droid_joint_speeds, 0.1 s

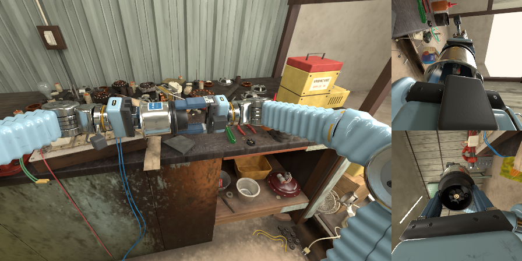R joints 6 7 11 104 72 79 155, 444 -45 191, -1 100 1, 12 1 -99, 70. L joints 12 8 27 101 65 68 -26, 449 -1 194, 0 -100 -10, -26 -9 96, 22. Torso joints 255. Camera 59 -16 416, 81 -15 -57, -18 -98 0

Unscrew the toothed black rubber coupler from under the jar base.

[0.00, 0.00, 0.00, 0.00, 0.00, 0.00, 0.00, 0.36, -0.10, -0.12, 0.00, -0.07, -0.34, -0.20, 0.26, 0.81, 0.000]
